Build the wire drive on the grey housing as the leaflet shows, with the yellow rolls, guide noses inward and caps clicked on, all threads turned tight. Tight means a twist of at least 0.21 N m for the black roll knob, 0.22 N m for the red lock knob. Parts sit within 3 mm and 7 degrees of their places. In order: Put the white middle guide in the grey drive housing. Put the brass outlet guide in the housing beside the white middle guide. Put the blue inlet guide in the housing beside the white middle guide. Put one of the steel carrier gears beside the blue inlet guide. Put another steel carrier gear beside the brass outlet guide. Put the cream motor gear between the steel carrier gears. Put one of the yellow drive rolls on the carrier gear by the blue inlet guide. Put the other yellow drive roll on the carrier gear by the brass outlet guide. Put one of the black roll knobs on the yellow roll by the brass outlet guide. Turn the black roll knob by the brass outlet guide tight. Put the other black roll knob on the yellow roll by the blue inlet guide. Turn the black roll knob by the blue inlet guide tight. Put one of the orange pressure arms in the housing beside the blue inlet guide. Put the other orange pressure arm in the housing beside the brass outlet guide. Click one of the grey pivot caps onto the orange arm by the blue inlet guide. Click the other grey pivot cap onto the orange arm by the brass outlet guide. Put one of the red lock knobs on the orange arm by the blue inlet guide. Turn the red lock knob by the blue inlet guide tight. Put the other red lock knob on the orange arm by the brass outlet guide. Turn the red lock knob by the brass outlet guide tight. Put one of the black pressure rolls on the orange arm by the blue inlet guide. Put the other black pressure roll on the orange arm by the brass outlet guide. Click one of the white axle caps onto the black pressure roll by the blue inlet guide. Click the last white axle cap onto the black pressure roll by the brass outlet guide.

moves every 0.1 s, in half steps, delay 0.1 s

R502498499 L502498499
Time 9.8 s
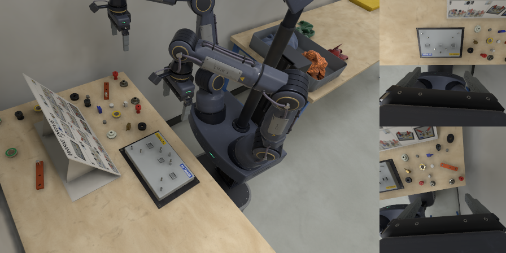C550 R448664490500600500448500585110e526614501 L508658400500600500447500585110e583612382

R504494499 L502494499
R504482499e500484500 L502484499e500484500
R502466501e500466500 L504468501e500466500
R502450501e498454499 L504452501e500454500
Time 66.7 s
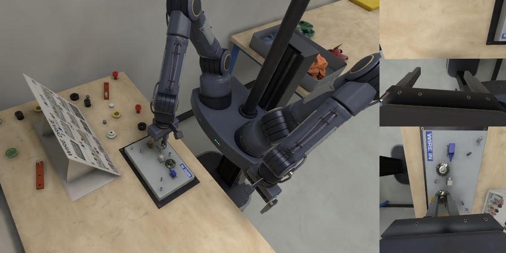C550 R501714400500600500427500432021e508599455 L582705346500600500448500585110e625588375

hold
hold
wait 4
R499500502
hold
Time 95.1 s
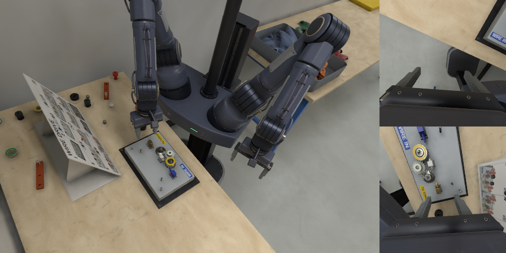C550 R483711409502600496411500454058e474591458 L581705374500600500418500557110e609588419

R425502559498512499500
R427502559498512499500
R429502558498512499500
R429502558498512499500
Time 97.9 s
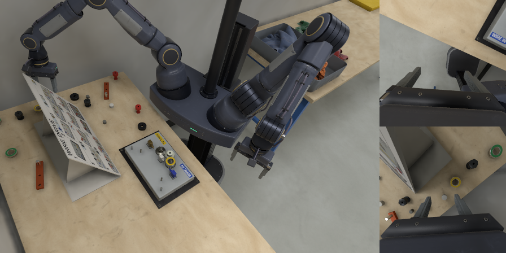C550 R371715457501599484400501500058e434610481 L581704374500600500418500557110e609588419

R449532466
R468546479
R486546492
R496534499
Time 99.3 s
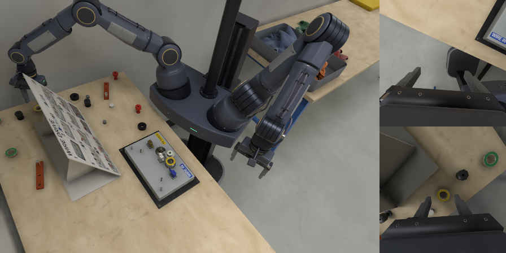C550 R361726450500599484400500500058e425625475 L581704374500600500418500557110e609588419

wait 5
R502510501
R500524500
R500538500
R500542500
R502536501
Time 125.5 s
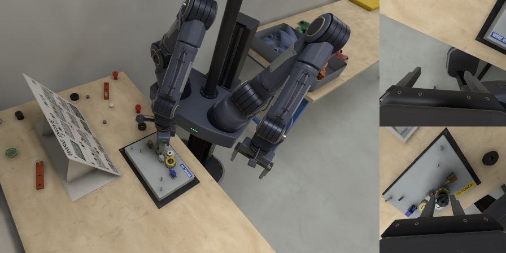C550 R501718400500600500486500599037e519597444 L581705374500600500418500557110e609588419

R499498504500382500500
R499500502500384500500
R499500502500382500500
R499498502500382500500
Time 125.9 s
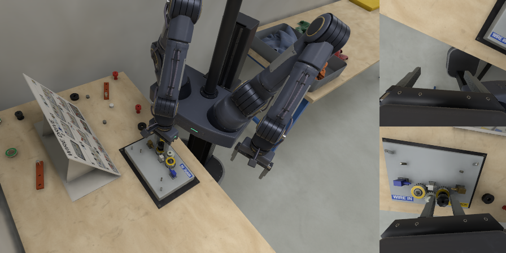C550 R501718401500600500418500557037e508595444 L581705374500600500418500557110e609588419

R499498504500382500500
R499498504500384500500
R499500504500382500500e455502497
R499500502500382500500
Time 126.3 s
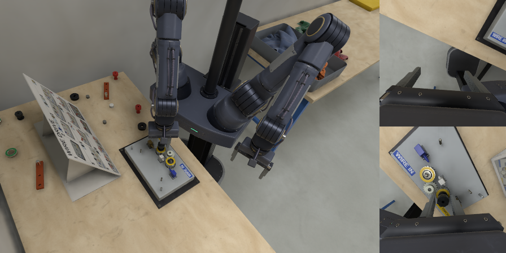C550 R501718401500600500403500476037e497594444 L581705374500600500418500557110e609588419

R499500502500384500500
R499498502500382500500
R499498502500384500500
R499498502500384500500
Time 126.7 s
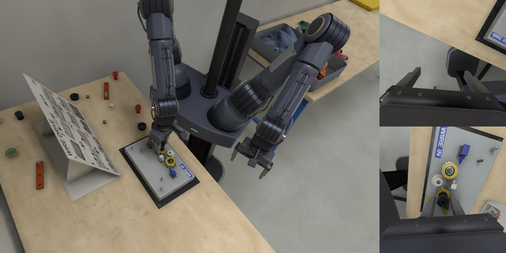C550 R500718401500600500452500412037e487595443 L581705374500600500418500557110e609588419

R499500502500382500500
R499500504500382500500e459512498
R499500504500382500500
R501498504500384500500
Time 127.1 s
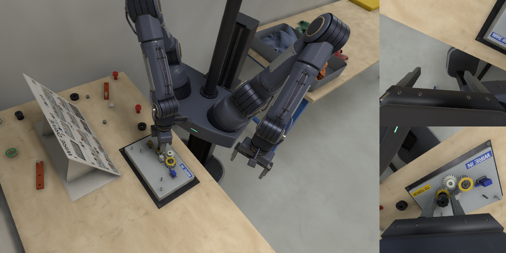C550 R500718401500600500534500406037e477597442 L581705374500600500418500557110e609588419

R501498502500384500500
R499498502500382500500
R499500502500392500482
R499500502500434500500
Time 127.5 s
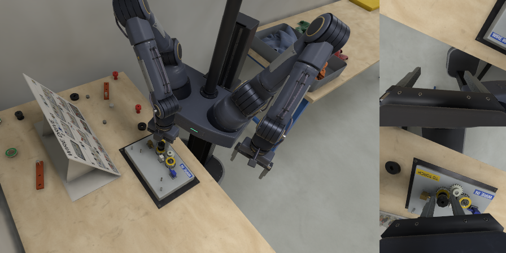C550 R500718401500600500592500462037e469601442 L581705374500600500418500557110e609588419

R501500502500490500500
R501498502498550499500
R501498502498594499500e536480505
R501498502500616500500
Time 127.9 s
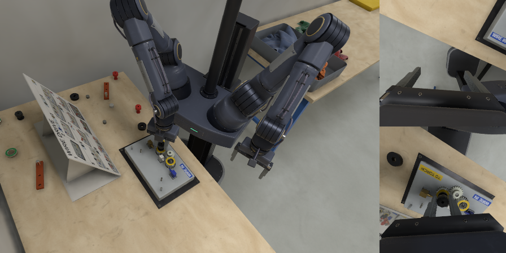C550 R500718401500600500591500458027e467602442 L581705374500600500418500557110e609588419

R501498502500618500500
R501498502500618500500
R501498502500620500490
R501498504500620500500e548484504
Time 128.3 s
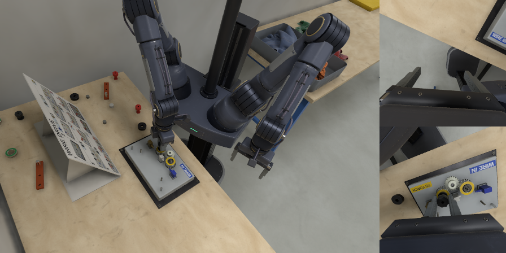C550 R500718401500600500530500405027e475598442 L581705374500600500418500557110e609588419

R501498504500618500500
R501498504500618500500
R501498504500616500500
R501498504500620500500
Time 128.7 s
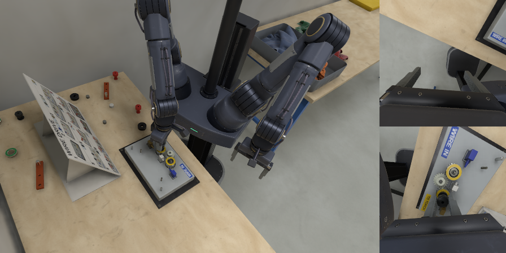C550 R500718401500600500449500414027e485595443 L581705374500600500418500557110e609588419

R501498504500620500500
R501498504500618500500e555496502
R501498504500616500500
R501500504500616500500
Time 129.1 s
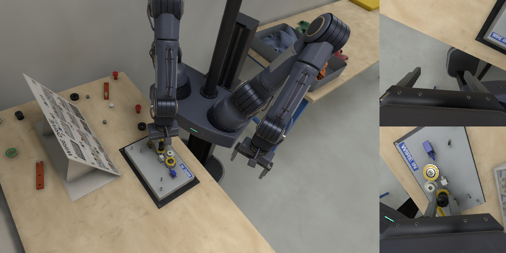C550 R500718401500600500402500480027e495594443 L581705374500600500418500557110e609588419

R501500504500620500500
R501500504500618500500
R501500504502618501500
R501500504502618501500
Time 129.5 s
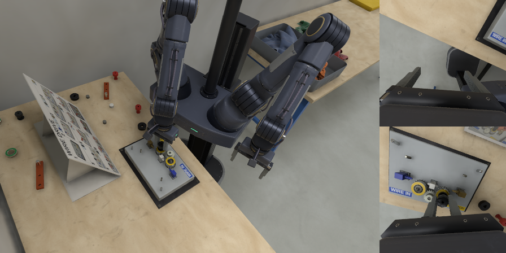C550 R500718401500600500420500561027e505594444 L581705374500600500418500557110e609588419

R501500504500616500500
R501500504500618500500
R501500504500610500500
R501500502500570500500
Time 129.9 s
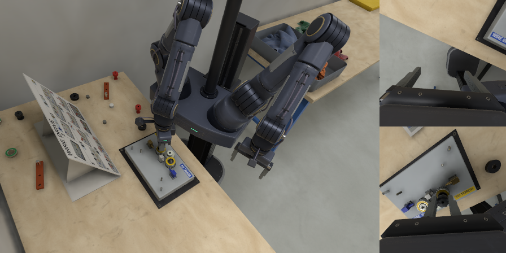C550 R500718401500600500491500600027e516596444 L581705374500600500418500557110e609588419

R501498502500528500500
hold
hold
R501498502500492500510e504502501
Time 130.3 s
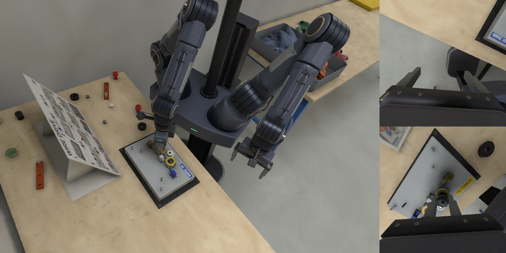C550 R500718401500600500513500599027e520597444 L581705374500600500418500557110e609588419

R501498504500480500500
R501500504500444500500
R501500504500406500500
R498500501500386500500
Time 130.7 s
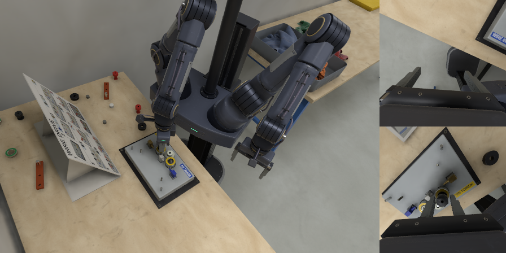C550 R501718401500600500486500599037e518597444 L581705374500600500418500557110e609588419

R498498501500382500500
R498498501500380500500
R499498502500384500500
R499498502500384500500
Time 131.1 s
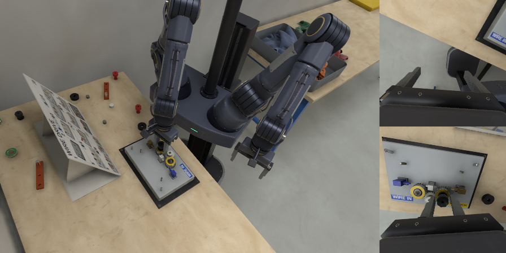C550 R500718401500600500417500556037e507595444 L581705374500600500418500557110e609588419

R499498504500382500500
R499500504500384500500
R499500502500384500500e457502497
R499498502500384500500
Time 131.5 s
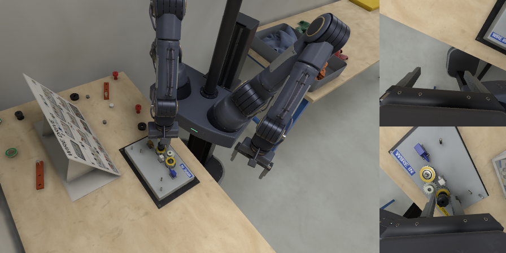C550 R500719401500600500403500476037e496594443 L581705374500600500418500557110e609588419

R501498502500382500500
R499500504500382500500
R499500504500384500500
R499498502500384500500
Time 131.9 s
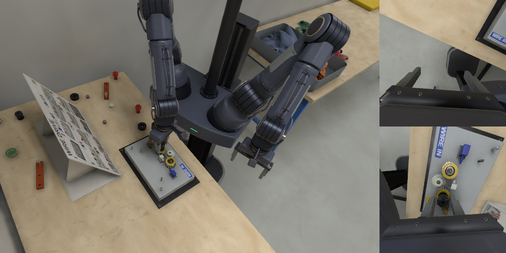C550 R500718401500600500453500412037e487595443 L581705374500600500418500557110e609588419

R501498502500382500500
R499498502500382500500
R499500502501386498500e461512498
R499500502501382498500
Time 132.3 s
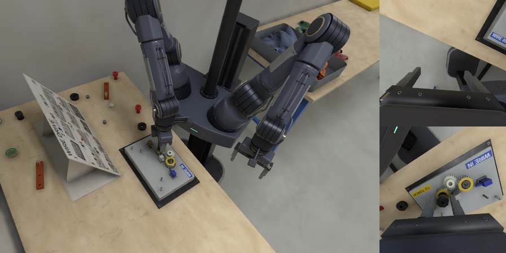C550 R500718401499600500534500406037e477598442 L581705374500600500418500557110e609588419

R501500502498382499500
R499498504498382499500
R499498504500392500483
R499498502500434500500
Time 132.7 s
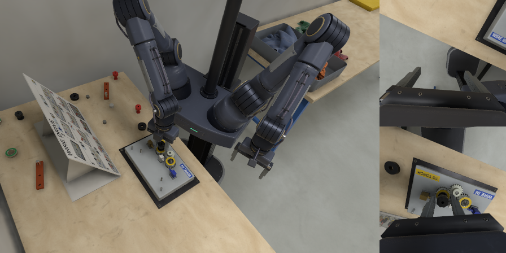C550 R500718401500600500593500462037e469601442 L581705374500600500418500557110e609588419

R501500502500492500500
R501500502500550500500
R501500502500592500500
R499498502500614500500
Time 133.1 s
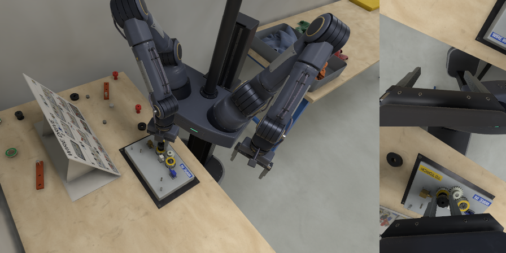C550 R500718401500600500591500458028e467602442 L581705374500600500418500557110e609588419

R499498502500618500500
R499498502500620500500
R499498502499618502490e553482503
R499498502499616502500
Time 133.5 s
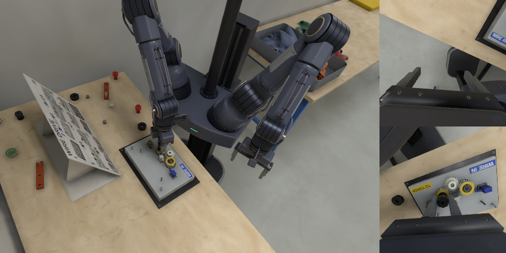C550 R501719401500600500529500404027e475599442 L581705374500600500418500557110e609588419

R499498504500618500500
R499498504500616500500
R499498504500618500500
R499500504500618500500
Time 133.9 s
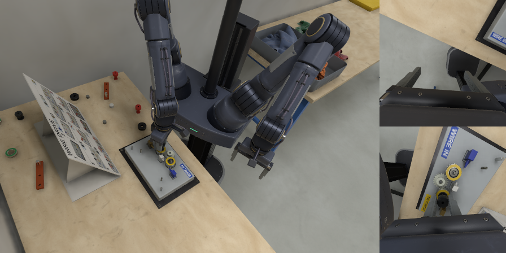C550 R501719400500600500448500414027e485596443 L581705374500600500418500557110e609588419

R499500504502616501500
R499500504502618501500e556496500
R501500504500616500500
R501500504500618500500
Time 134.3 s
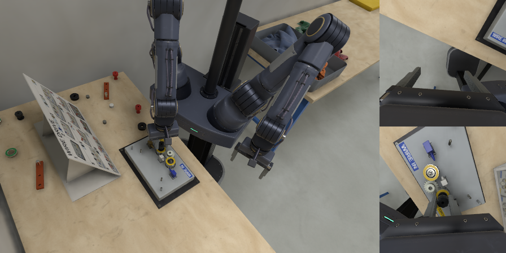C550 R500719400500600500402500481027e494594443 L581705374500600500418500557110e609588419

R501500504500616500500
R501500504500618500500
R501500504500618500500
R501500504500616500500
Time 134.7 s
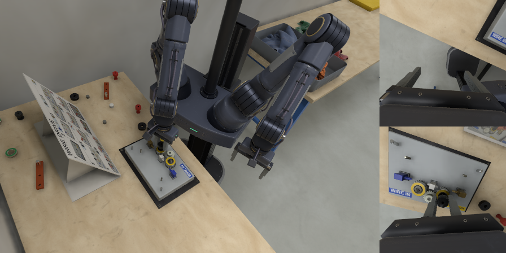C550 R500719400500600500420500560027e505595444 L581705374500600500418500557110e609588419

R501500504500618500500
R501500504500616500500
R501500504500610500500
R501500502500570500500
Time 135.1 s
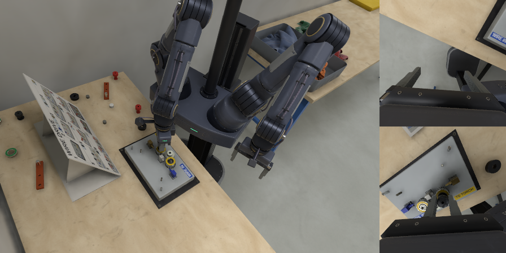C550 R500719401500600500491500600027e516596444 L581705374500600500418500557110e609588419

hold
R501500502500504500500
hold
hold
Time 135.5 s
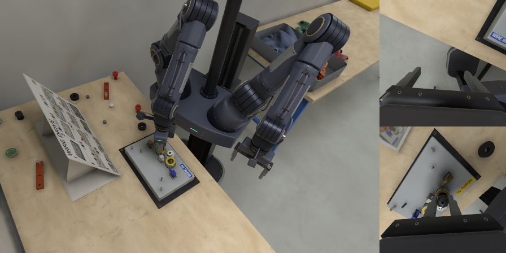C550 R500719401500600500513500599027e520598444 L581705374500600500418500557110e609588419

R501500502500492500510
R501500502500480500500
R501500502500442500500
R501500504500404500500e461490498
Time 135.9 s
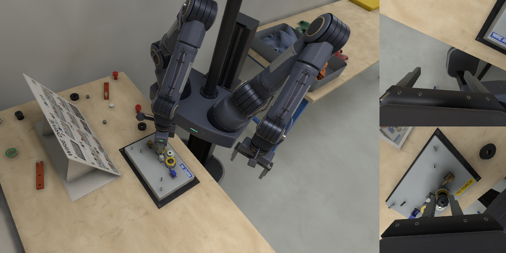C550 R500719401500600500504500600037e519597444 L581705374500600500418500557110e609588419

R499498504500384500500
R499498502500380500500
R499498502500382500500
R499498502500382500500
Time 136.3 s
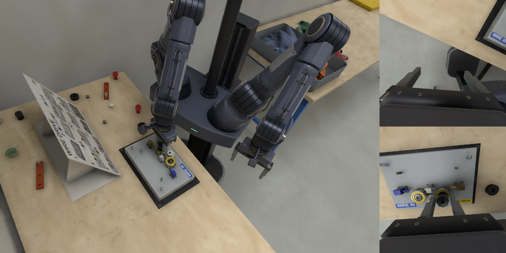C550 R501719401500600500430500572037e510595444 L581705374500600500418500557110e609588419

R499498502500384500500
R499500502500384500500
R499500502500384500500
R499498504500384500500
